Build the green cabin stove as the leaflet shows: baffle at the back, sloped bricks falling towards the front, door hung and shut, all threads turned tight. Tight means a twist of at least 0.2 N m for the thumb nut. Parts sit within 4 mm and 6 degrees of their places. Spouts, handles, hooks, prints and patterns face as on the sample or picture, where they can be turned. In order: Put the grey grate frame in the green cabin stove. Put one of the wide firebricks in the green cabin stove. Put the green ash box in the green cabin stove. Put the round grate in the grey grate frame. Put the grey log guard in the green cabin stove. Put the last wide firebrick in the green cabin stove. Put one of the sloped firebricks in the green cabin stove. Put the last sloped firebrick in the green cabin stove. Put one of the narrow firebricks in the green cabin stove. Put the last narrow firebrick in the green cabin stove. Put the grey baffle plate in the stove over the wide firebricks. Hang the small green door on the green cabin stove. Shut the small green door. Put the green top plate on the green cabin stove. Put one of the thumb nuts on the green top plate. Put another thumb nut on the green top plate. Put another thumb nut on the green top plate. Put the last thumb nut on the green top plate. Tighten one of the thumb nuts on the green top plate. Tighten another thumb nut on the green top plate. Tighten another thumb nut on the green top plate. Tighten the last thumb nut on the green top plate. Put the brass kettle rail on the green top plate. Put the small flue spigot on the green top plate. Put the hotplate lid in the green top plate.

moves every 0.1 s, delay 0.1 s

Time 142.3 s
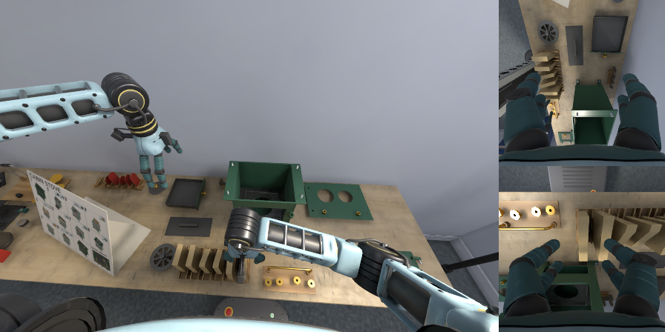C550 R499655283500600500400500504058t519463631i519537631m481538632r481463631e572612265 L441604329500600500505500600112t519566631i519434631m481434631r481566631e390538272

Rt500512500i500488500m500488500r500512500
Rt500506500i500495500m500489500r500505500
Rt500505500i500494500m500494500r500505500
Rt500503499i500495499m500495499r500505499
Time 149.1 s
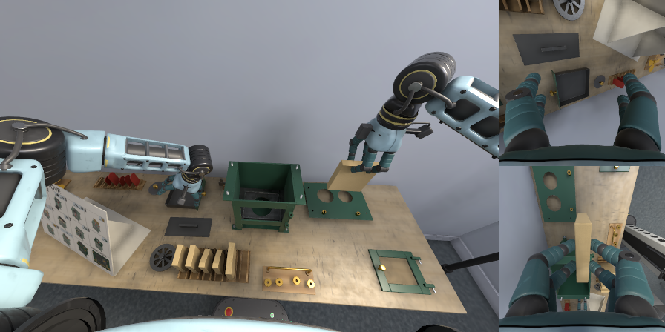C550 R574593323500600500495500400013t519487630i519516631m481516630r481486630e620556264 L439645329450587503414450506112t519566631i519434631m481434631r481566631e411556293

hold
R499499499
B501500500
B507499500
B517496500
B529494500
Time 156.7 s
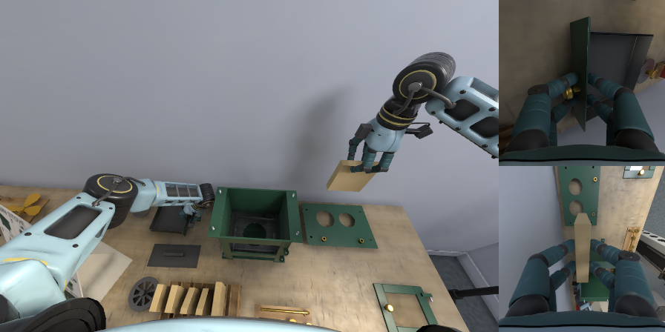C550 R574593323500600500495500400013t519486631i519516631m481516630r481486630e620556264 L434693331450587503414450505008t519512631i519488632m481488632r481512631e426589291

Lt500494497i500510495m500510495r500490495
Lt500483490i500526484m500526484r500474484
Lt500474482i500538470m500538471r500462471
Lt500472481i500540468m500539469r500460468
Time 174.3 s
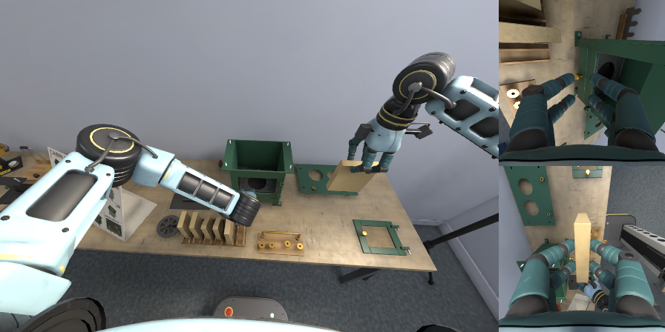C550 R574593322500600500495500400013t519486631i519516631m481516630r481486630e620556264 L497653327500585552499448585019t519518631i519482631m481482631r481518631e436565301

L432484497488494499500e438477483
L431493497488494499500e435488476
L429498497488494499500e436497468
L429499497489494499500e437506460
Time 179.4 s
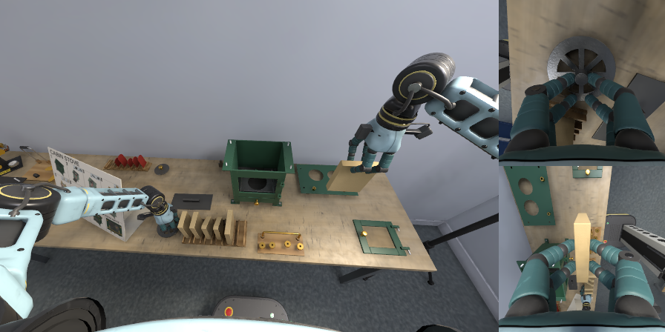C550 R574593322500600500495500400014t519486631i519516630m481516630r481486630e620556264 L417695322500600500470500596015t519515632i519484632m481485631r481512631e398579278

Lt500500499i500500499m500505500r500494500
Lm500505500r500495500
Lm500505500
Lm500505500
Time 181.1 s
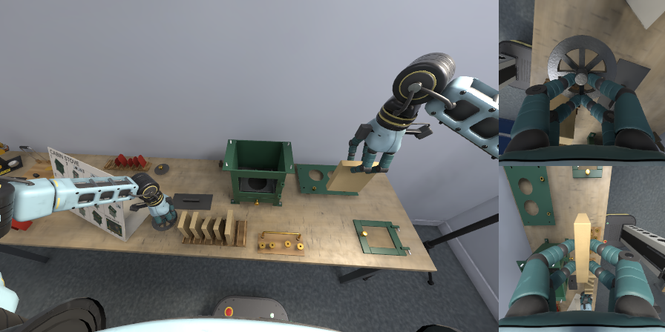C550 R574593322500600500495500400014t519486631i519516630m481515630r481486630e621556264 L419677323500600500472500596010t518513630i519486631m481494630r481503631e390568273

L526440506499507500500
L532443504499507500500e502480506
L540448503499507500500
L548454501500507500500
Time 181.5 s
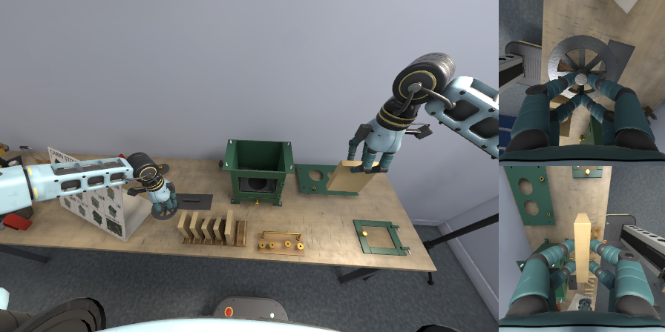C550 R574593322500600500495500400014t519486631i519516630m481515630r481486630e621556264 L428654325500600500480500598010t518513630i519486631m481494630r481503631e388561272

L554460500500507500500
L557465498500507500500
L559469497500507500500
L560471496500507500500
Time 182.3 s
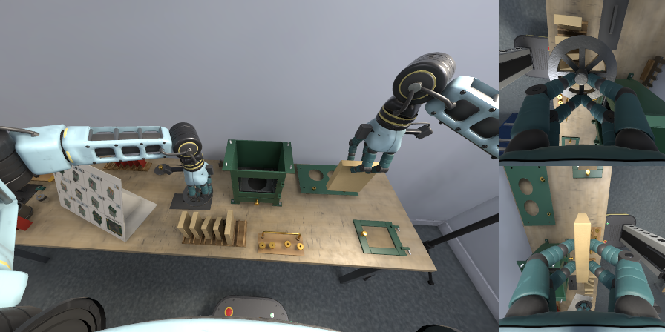C550 R574593322500600500495500400014t519486631i519516630m481515630r481486630e620556264 L466631326500600500496500600010t518513630i519486631m481494630r481503631e403553288

L550475496500506499500e537490519
L541479496500505499500
L527486497
L514491498
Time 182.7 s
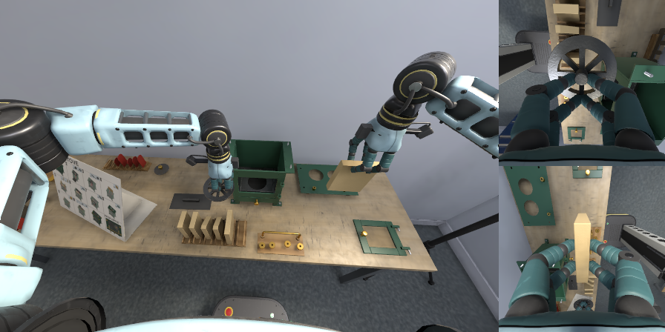C550 R574593322500600500495500400014t519486631i519516630m481515630r481486630e620556264 L483622325500600500503500600010t518513630i519486631m481494630r481503631e415549295

hold
hold
hold
hold
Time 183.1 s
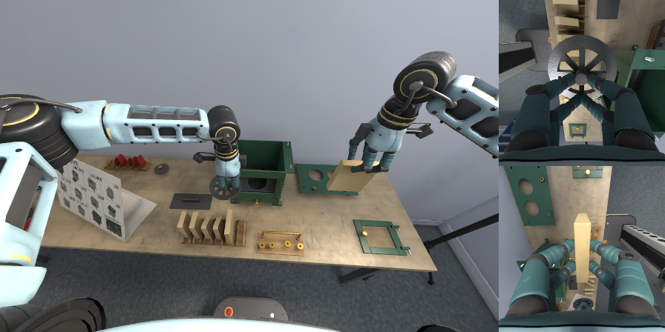C550 R574593322500600500495500400014t519486631i519516630m481515630r481486630e620556264 L487620325500600500504500600010t518513630i519486631m481494630r481503631e418548296

Lt500474485i500541469
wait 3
L498499499500500501500
hold
L498499498
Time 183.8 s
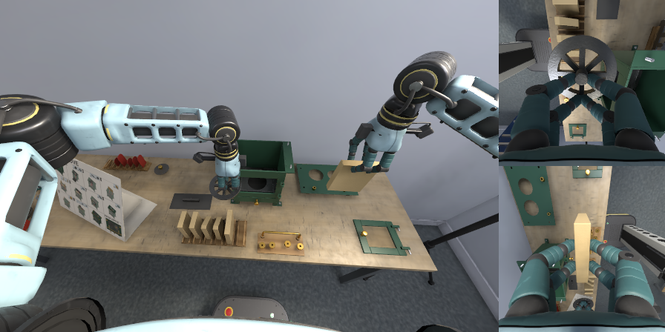C550 R574593322500600500495500400014t519486631i519516630m481515630r481486630e620556264 L487620325500600500504500600010t518513630i519486631m481494630r481503631e418548296

hold
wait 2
L499498499
B506494500
B517485501
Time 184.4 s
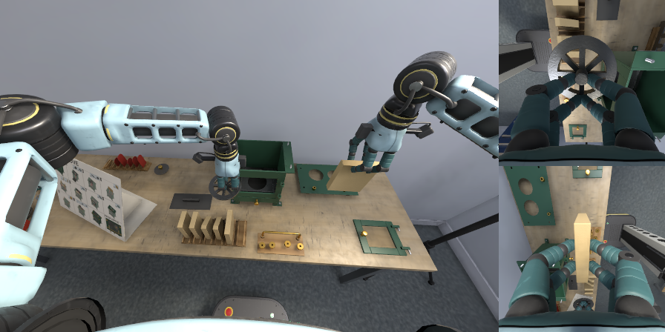C550 R574593322500600500495500400014t519486631i519516630m481515630r481486630e620556264 L487620325500600500504500600010t518513630i519486631m481494630r481503631e418548296

B528475502
B536468502
B541463502
B542462503
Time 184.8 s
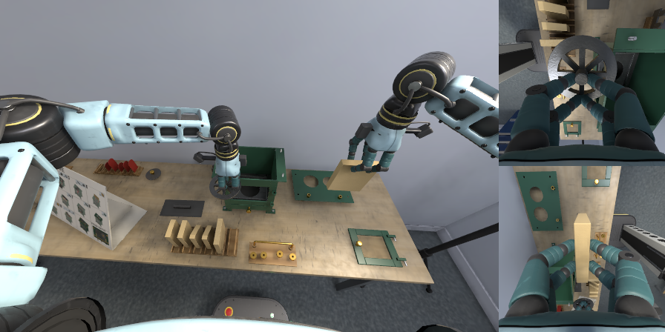C550 R575593323500600500495500400014t519486631i519516630m481515630r481486630e619556263 L488620326500600500504500600010t518513630i519486631m481494630r481503631e417548295

B539465503
B532471502
B523480501
B511490501
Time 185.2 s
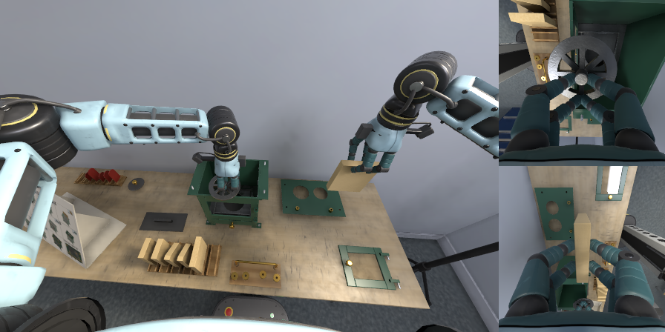C550 R574593322500600500495500400014t519486631i519516630m481515630r481486630e618556262 L486620324499600500504500600010t518513630i519486631m481494630r481503631e416548294

hold
hold
hold
hold
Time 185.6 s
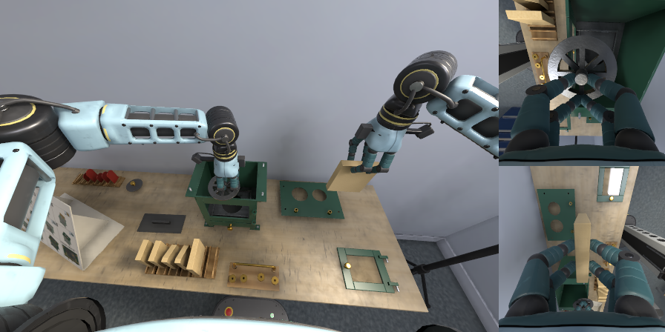C550 R574592322500600500495500400014t519486631i519516630m481515630r481486630e621556264 L487620325500600500504500600010t518513630i519486631m481494630r481503631e418548296

hold
hold
hold
hold
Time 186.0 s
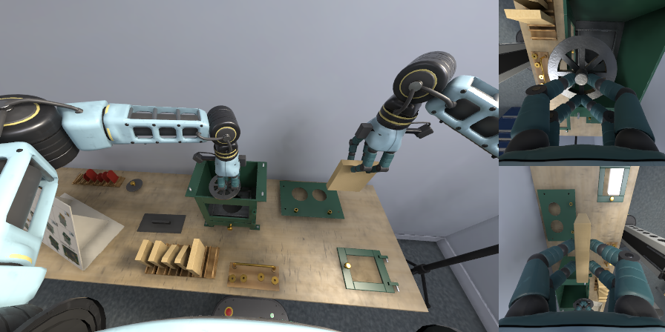C550 R574593322500600500495500400014t519486631i519516630m481515630r481486630e619556263 L487621325500600500504500600010t518513630i519486631m481494630r481503631e417548295

Lt500475486
hold
hold
hold
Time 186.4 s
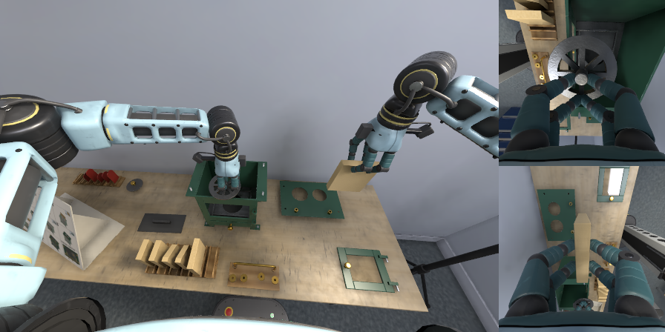C550 R574593322500600500495500400014t519486631i519516630m481515630r481486630e620556264 L487620325500600500504500600010t518513630i519486631m481494630r481503631e418548296

L501494517
L503490532500501500500
L503494538
L503502531
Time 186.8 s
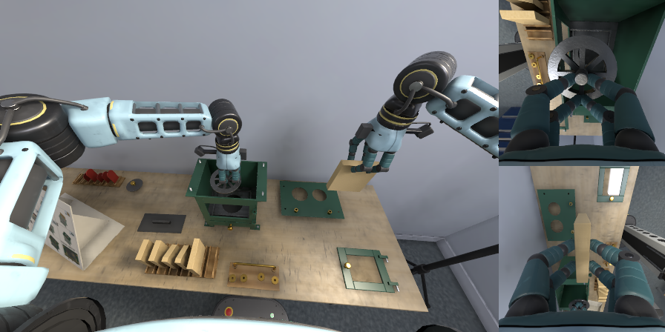C550 R574593322500600500495500400014t519486631i519516630m481515630r481486630e620556264 L487619330500600500504500600010t518513630i519486631m481494630r481503631e420548297

L501505519501501500500
hold
hold
L499498498
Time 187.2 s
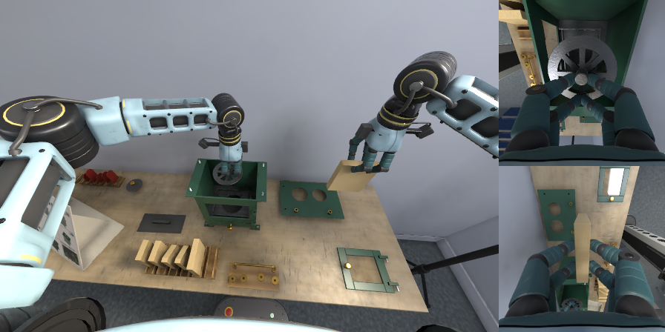C550 R574593322500600500495500400014t519486631i519516630m481515630r481486630e620556263 L488620338500600500506500600010t518513630i519486631m481494630r481503631e424550298

hold
hold
Li499541468
hold
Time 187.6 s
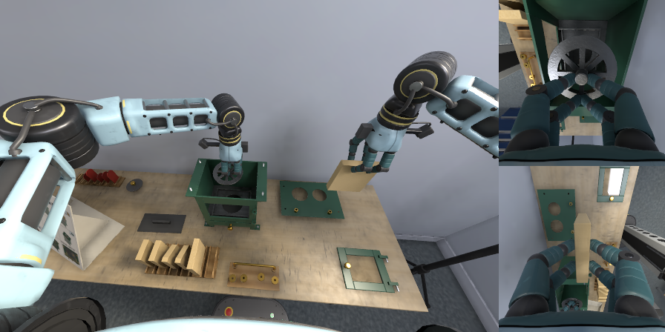C550 R574593322500600500495500400014t519486631i519516630m481515630r481486630e620556264 L488620339500600500506500600010t518513630i519486631m481494630r481503631e424550298

hold
hold
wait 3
L499513499500500501500
L499529498500500502500
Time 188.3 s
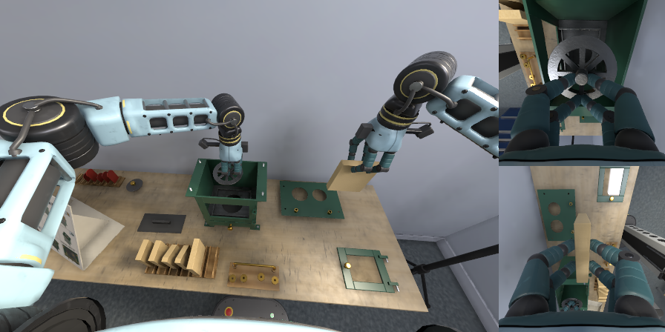C550 R574593322500600500495500400014t519486631i519516630m481515630r481486630e620556264 L488620339500600500506500600010t518513630i519486631m481494630r481503631e424550298

L499543498499500504500
L499549498499499504500
L500552498499499504500
L499553498500500504500
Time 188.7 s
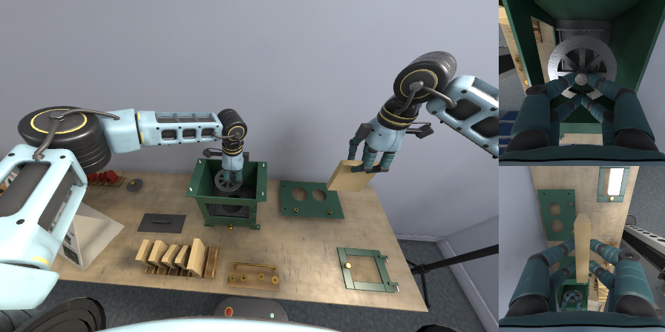C550 R574593322500600500495500400014t519486631i519516630m481515630r481486630e620556264 L488633339497600499505501600010t518513630i519486631m481494630r481503631e428556300

Rt500516494i500471484r500529483 L499553497500500505500
L499553497500500505500
L500552497500500504500
L500549498500500504500
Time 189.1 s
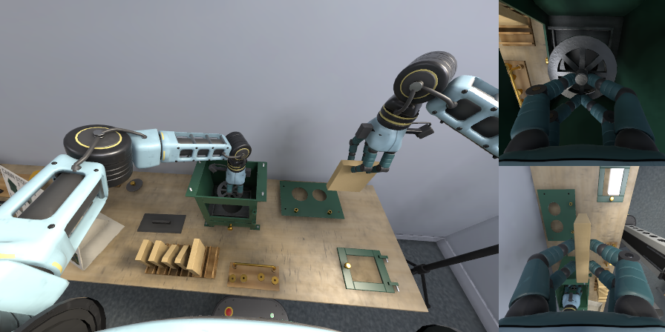C550 R574593322500600500495500400014t519486631i519516630m481515630r481486630e620556264 L488652338491600497505503600010t518513630i519486631m481494630r481503631e435566300

Ri500472485m500473485r500528484 L499540498
L499530498
Rt500515494i500473486m500473486r500527485 L499520498
L499512498i499541467
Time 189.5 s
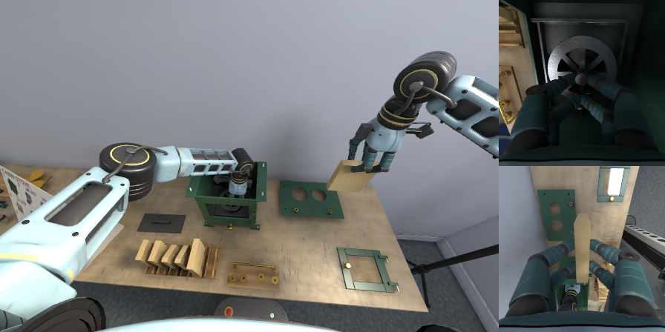C550 R574593322500600500495500400014t519486631i519516630m481515630r481486630e620556263 L488668338488599497505504600010t518513630i519486631m481494630r481503631e441575299

Rt500514494m500474486 L501506498i499541467
L502501499i499541467
Rr500526485 L504499498500500501500t501475487i499541468
L503498498500500500500
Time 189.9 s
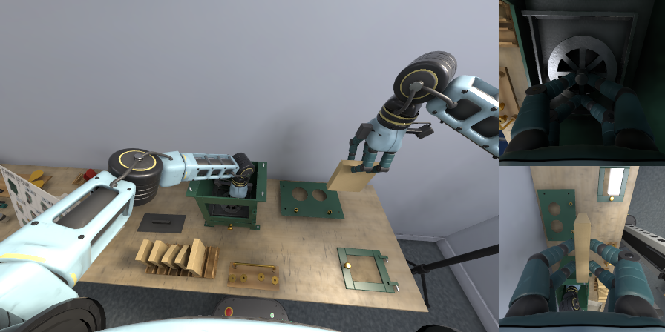C550 R574593322500600500495500400014t519486631i519516630m481515630r481486630e620556264 L489672338488599497505503600010t518513630i519486630m481494630r481503631e444577298

L501499498500500495500i499541467
L497500499500500490500i499541467
L495502500500500489500i499541467
Rt500515494r500527485 L494503500500500491500i499541468
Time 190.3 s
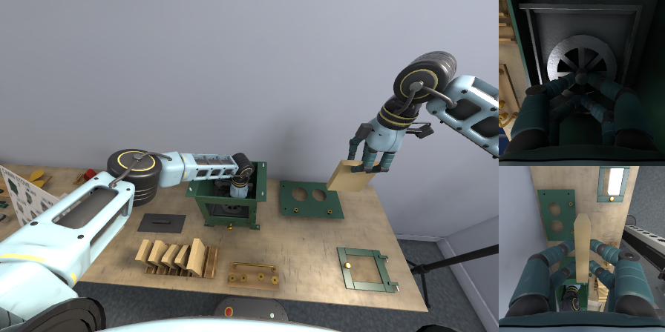C550 R574593322500600500495500400014t519486631i519516630m481515630r481486630e620556264 L489672338492600497505503600010t519513630i519487630m481494630r481503631e441578298

L496502500500500494500
hold
hold
hold
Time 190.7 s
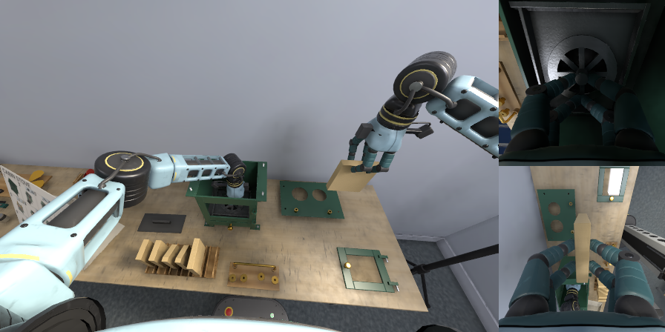C550 R574593322500600500495500400014t519486631i519516630m481515630r481486630e620556264 L489673338501600497505503600010t519513630i519487630m481494630r481503631e437578298

hold
hold
L499498499
hold
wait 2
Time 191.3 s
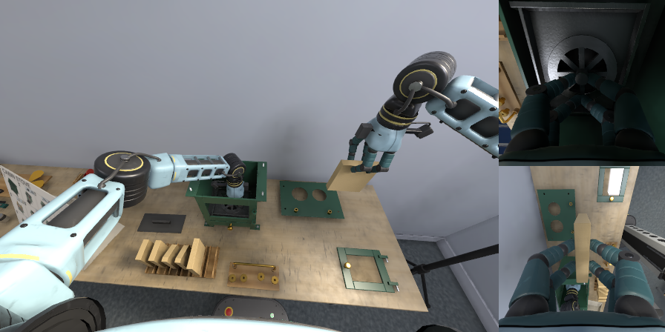C550 R574593322500600500495500400014t519486631i519516630m481515630r481486630e620556264 L489672338501600497505503600010t519513630i519487630m481494630r481503631e437578298

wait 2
L499498499m500536469r500463466
Lt499475486
Lm500535469r500464466
Lr500465467
Lm500534470
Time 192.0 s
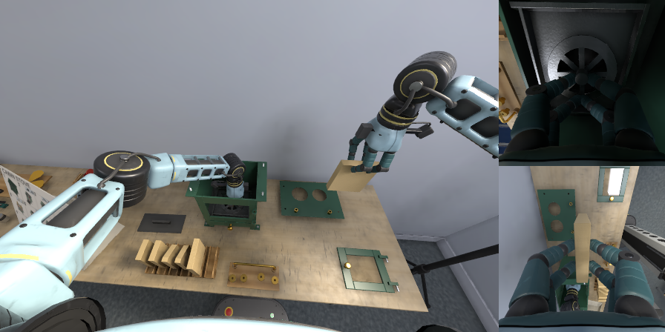C550 R574593322500600500495500400014t519486631i519516630m481515630r481486630e620556264 L489672338501600497505503600010t519513630i519487630m481494630r481503631e437578297

Lm500533470r500466468
L499500499t500479490i500535476m500526478r500472476
Lt500492497i500515493m500508494r500492493
L499499499t500501500i500499500m500493501r500508501
Lt500503500i500497500m500491502r500510502
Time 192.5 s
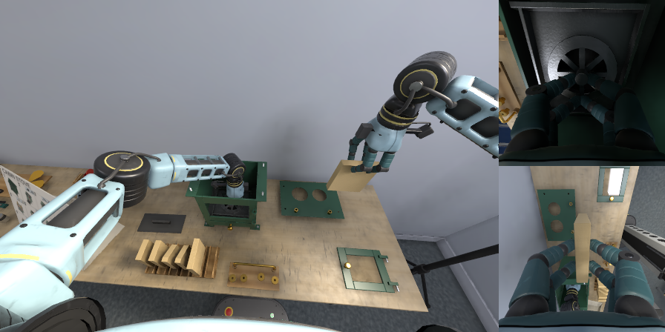C550 R574593322500600500495500400014t519486631i519516630m481515630r481486630e620556264 L489673338501600497505503600011t518513630i519486630m481494628r481503629e437578297

Lt500505500i500496500m500489502r500511502
Lt500510500i500492500m500485502r500518502
Lt500508500i500492500
Lt500503501i500497500r500510501
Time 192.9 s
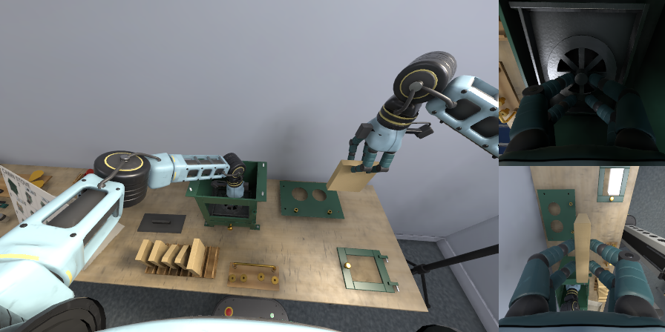C550 R574593322500600500495500400014t519486631i519516630m481515630r481486630e620556264 L489672338501600497505503600022t518519630i519481631m481483630r481516631e437578297

L499499498m500497500r500504500
L499494498r500501500
L498487498499500500500t500497499i500506499m500504499r500494498
L498474499t500491497i500514496m500513496r500485495
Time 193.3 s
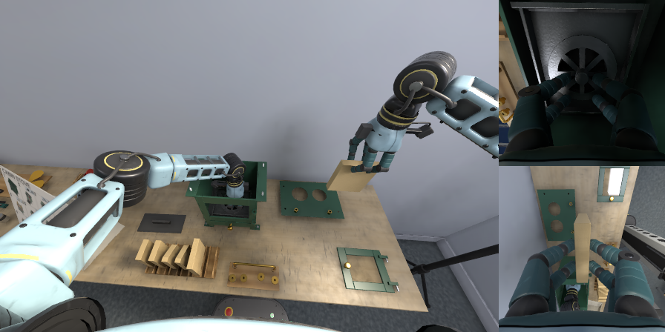C550 R574593322500600500495500400014t519486631i519516630m481515630r481486630e620556264 L489672338501600497505503600029t518522631i519478631m481475631r481525631e437578298

L499461499t500501500i500499500m500501501r500499500
L499448499t500503501i500496501
L499438498
L499433498
